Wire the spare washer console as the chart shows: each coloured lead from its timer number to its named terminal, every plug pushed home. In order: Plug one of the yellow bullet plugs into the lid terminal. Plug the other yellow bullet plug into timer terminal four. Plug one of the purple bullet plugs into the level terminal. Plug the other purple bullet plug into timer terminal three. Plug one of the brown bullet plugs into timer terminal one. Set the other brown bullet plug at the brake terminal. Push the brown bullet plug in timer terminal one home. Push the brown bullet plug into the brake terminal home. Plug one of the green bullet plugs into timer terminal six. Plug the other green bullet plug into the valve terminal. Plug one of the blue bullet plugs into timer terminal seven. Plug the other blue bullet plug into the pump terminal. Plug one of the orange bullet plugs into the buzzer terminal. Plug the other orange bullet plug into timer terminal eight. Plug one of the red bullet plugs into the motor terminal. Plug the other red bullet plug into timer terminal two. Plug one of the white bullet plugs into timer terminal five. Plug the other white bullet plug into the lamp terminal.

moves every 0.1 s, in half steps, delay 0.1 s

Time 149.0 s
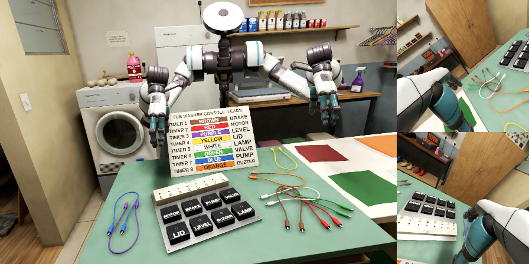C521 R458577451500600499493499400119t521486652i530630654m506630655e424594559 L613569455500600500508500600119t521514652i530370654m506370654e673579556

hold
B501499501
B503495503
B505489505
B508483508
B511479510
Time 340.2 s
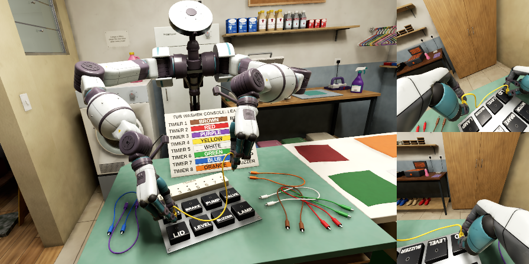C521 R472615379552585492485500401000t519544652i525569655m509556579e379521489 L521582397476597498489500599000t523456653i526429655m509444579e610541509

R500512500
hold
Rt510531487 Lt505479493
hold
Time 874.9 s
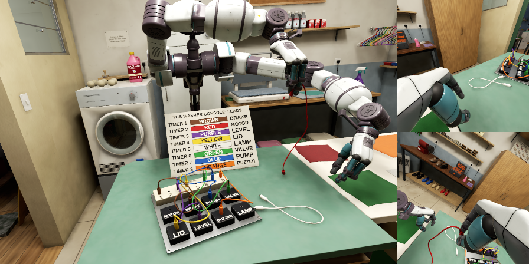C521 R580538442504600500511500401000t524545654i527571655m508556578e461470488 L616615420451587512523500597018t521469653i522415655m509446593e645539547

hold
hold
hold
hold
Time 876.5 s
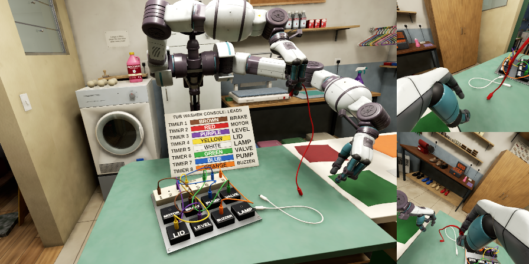C521 R580538442504600500511500401000t524545654i527571655m508556578e461470488 L616615420451587512523500597018t521469653i522415655m509446593e645539547

hold
hold
hold
hold
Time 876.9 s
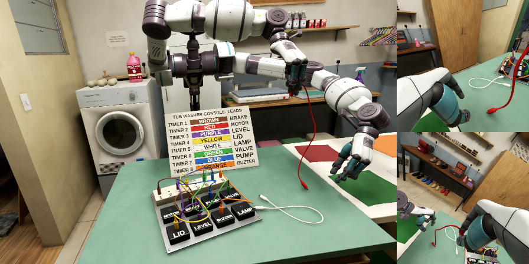C521 R580538442504600500511500401000t524545654i527571655m508556578e461470488 L616615420451587512523500597018t521469653i522415655m509446593e645539547

hold
hold
hold
hold
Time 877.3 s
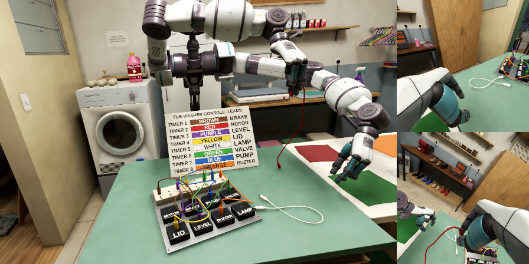C521 R580538442504600500511500401000t524545654i527571655m508556578e461470488 L616615420451587512523500597018t521469653i522415655m509446593e645539547

hold
hold
hold
hold
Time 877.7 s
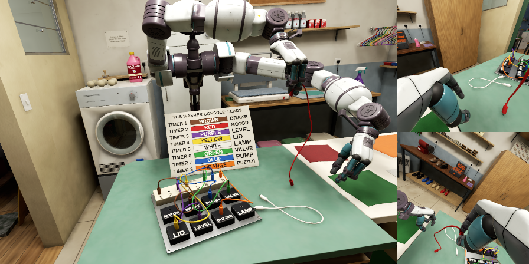C521 R580538442504600500511500401000t524545654i527571655m508556578e461470488 L616615420451587512523500597018t521469653i522415655m509446593e645539547

hold
hold
hold
hold
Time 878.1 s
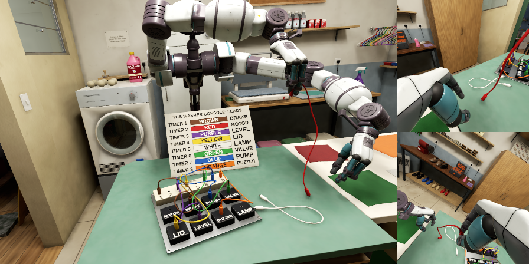C521 R580538442504600500511500401000t524545654i527571655m508556578e461470488 L616615420451587512523500597018t521469653i522415655m509446593e645539547

hold
hold
hold
hold
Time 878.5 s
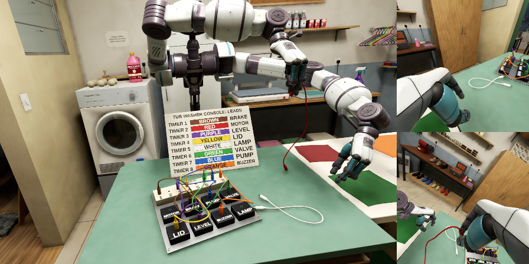C521 R580538442504600500511500401000t524545654i527571655m508556578e461470488 L616615420451587512523500597018t521469653i522415655m509446593e645539547

hold
hold
hold
hold
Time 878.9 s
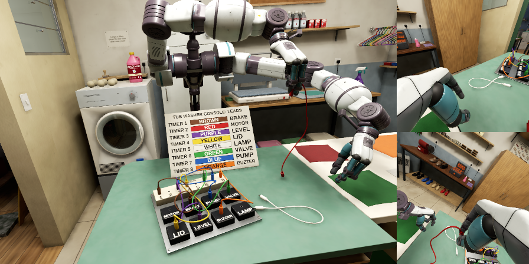C521 R580538442504600500511500401000t524545654i527571655m508556578e461470488 L616615420451587512523500597018t521469653i522415655m509446593e645539547

hold
hold
hold
hold
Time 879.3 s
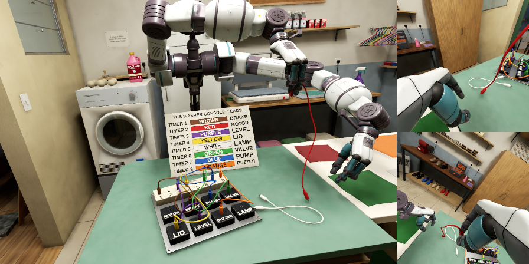C521 R580538442504600500511500401000t524545654i527571655m508556578e461470488 L616615420451587512523500597018t521469653i522415655m509446593e645539547

hold
hold
hold
Rt505521492
